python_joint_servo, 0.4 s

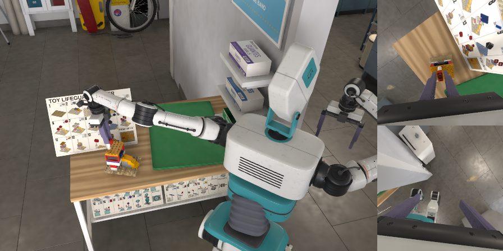R joints 107 43 -65 116 -61 115 -97, 330 -174 303, 0 0 -100, 0 -100 0, 128. L joints 59 139 -93 59 -54 89 31, -110 728 177, 5 -11 -99, 91 41 0, 24. Torso joints 265. Base. Camera -912 -221 1246, 65 41 -64, 54 -84 2
right.servo_j([1.859, 0.742, -1.141, 2.023, -1.064, 2.008, -1.698])
right.gripper.move(0.128)
left.servo_j([1.034, 2.434, -1.629, 1.033, -0.942, 1.545, 0.542])
left.gripper.move(0.024)
torso.move(0.265)
base.move(0.000, 0.000, 0.000)

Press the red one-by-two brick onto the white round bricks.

right.servo_j([1.858, 0.743, -1.141, 2.023, -1.065, 2.008, -1.699])
left.servo_j([0.989, 2.445, -1.583, 1.020, -0.923, 1.586, 0.541])
